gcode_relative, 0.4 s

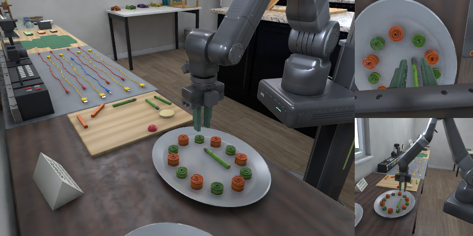R 474 178 86, 0 0 -100, -91 -42 0, 24. Camera 631 793 461, -12 -87 -49, -99 15 -2

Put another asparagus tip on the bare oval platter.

G91 G1 X36.8 Y-86.1 Z6.3
